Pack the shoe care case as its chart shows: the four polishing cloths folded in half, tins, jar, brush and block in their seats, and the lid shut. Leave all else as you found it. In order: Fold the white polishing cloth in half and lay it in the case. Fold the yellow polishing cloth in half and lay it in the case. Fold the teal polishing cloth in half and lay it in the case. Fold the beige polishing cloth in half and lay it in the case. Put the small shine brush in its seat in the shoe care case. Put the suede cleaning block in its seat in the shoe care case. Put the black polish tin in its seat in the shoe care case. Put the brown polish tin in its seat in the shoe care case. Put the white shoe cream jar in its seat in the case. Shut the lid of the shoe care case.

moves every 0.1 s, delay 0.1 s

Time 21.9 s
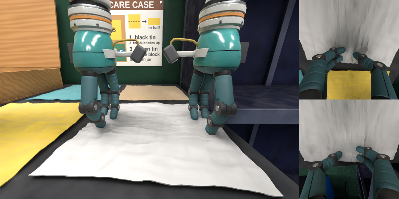C517 R526526303501600500504500600033t500475646i512525647m488525646e595442297 L478527304500600501495501400017t500517644i512484646m488481646e403458301 E500517

Rt500501500i500494500m500494500 Lt500478488i500519492m500521491
Ri500494500 Li500514494m500516493
Ri500494500m500499500 L500502500t500489495
Ri500494499 L500503500t500488494i500511495m500514494
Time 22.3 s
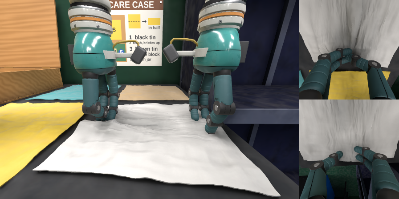C517 R526526303501600500504500600029t500476646i512520647m488524647e595442297 L478527304500600501495501400000t500499636i512499641m488496641e403458301 E500517

Ri500494499
Ri500494500 Lt500487493i500512495m500515494
Li500512494m500516493
Ri500495500 L499503500t500486492i500513494
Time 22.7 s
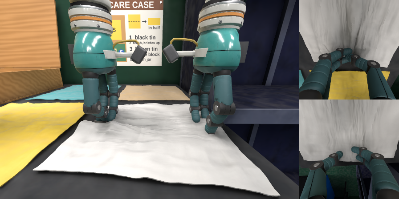C517 R526526303501600500504500600025t500476646i512513646m488524647e595442297 L478527304500600501495501400000t500498638i512499642m488496642e403458302 E500517

Ri500494500 L499503500t500485491i500513493m500516492
Li500514493m500517492
R501502500i500494500 L499503500t500484490m500517491
Rt500509497i500493497m500494498 Li500514492
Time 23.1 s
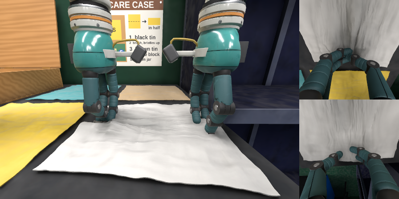C517 R526525303500600500504500600024t500475646i512509647m488524647e595442297 L478527304500600501495501400000t500498639i512500642m488497643e403458301 E500517

R500503499t500522492i500484492m500484495 L500503500i500514492m500518491
Rt500531485i500477487m500476491
Rt500526486i500479488m500478491 L499502500i500515492
R500501500t500518490i500483491m500485494 Lt500483489
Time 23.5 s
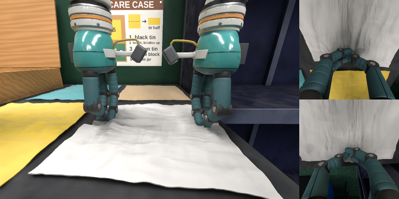C517 R526526303501600500504500600000t500496639i512498642m488506641e595442297 L478526304500600501495501400000t500498639i512500643m488497644e403458301 E500517

R500500500t500490507i500504504m500508506 L500500500m500518490
Rt500491507i500503504m500507506 Li500516491
Rt500494506m500505505
Rt500498503i500502502m500500502
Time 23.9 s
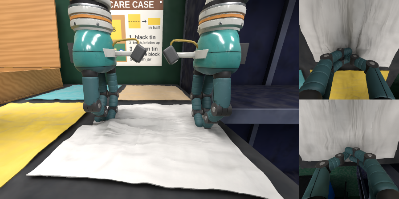C517 R526526302501600500504500600000t500492643i512498645m488508645e595442297 L478526304500600501495501400000t500497639i512500643m488500643e403458301 E500517

Rt500501502m500499502
Rt500498501i500507501m500502501 Lt500483489
R500500500t500497501i500513501m500503501
R500497500t500498501m500502501
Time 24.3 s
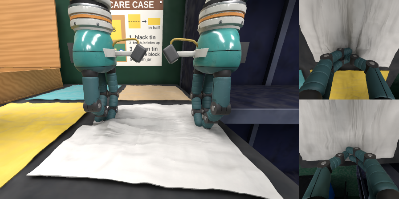C517 R526526302501600500504500600000t500492645i512502646m488507646e595442297 L478526304500600501495501400000t500497639i512500643m488500643e403458301 E500517

R500495499t500494501i500511500m500506501 Li500517491m500516492
R500495499t500498500i500503500m500503500 Lm500516491
R499497499t500495500i500504500m500506500
Rt500499500i500501500m500502500 Lt500483488i500518490
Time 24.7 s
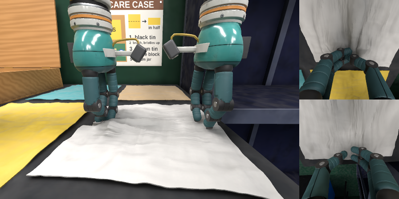C517 R526524302501600500504500600007t500487646i512512646m488511647e596441297 L478526304500600501495501400000t500497640i512500644m488501643e403458301 E500517

Rt500494500i500505500m500506500
R500500499t500499500i500501500m500501500
R500500499501500501500t500493500i500507500m500507500
Rt500499500i500501500m500501500 Lt500482488
